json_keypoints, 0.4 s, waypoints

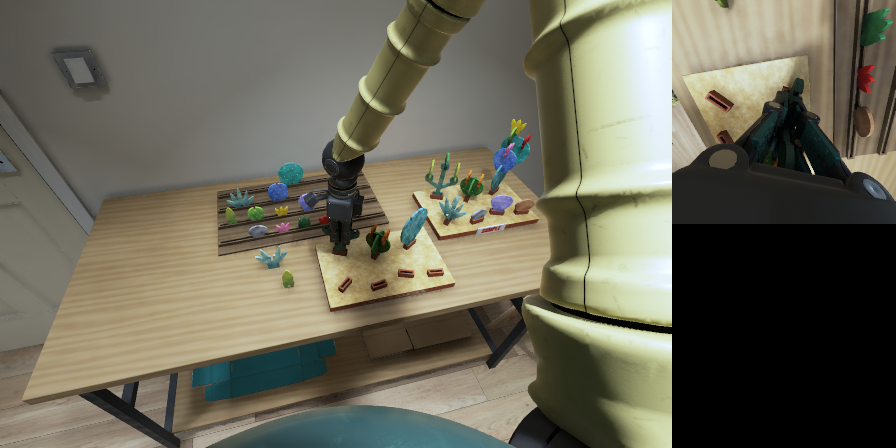R 651 -224 92, 0 1 -100, 85 -53 -1, 4. Base. Camera 127 -27 700, 66 -23 -71, -33 -94 0
{"arm": {"points": [651.2, -225.7, 211.6, 641.1, -217.6, 91.7, 661.8, -230.5, 91.6]}, "base": [0.0, 0.0, 0.000]}

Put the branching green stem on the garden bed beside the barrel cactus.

{"arm": {"points": [651.2, -225.5, 200.9, 643.1, -219.0, 80.9, 660.1, -229.5, 80.8]}, "base": [0.1, 0.0, 0.000]}
